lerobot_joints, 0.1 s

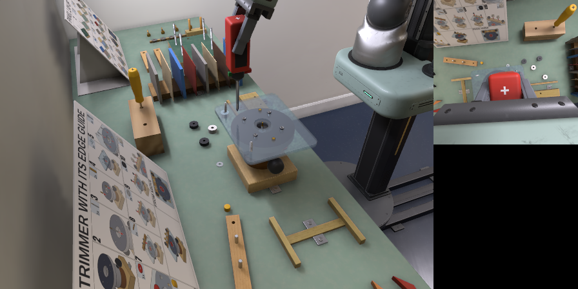R joints -31 18 -12 89 -7 52 26, 597 187 335, 40 -1 -92, -4 -100 0, 42. Torso joints 526. Base. Camera 837 805 641, -22 -72 -66, -94 33 -5
{"j1.pos": -31.4, "j2.pos": 17.7, "j3.pos": -11.9, "j4.pos": 89.4, "j5.pos": -6.8, "j6.pos": 51.7, "j7.pos": 26.2, "grip.pos": 38, "t1.pos": 526.1, "forward.pos": 0.0, "left.pos": 0.0, "turn_left.pos": 0.0}

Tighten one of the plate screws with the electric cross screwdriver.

{"j1.pos": -32.7, "j2.pos": 16.9, "j3.pos": -11.7, "j4.pos": 91.5, "j5.pos": -7.6, "j6.pos": 50.8, "j7.pos": 28.1, "grip.pos": 29, "t1.pos": 526.2, "forward.pos": -0.2, "left.pos": 0.0, "turn_left.pos": 0.0}
